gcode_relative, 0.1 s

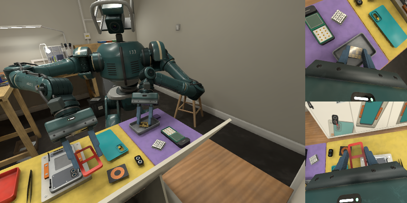R 656 -118 78, 59 32 -74, 47 -88 0, 47. L 451 55 23, 57 -22 -79, -36 -93 0, 37. Base. Camera 956 8 360, -89 15 -44, 20 98 -6

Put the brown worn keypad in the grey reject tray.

T1 G91 G1 X0.0 Y0.0 Z0.0 A0.0 B0.0 C0.0 S36.5
T2 G91 G1 X-0.3 Y-0.1 Z-0.6 A0.0 B-0.2 C0.0 S51.9
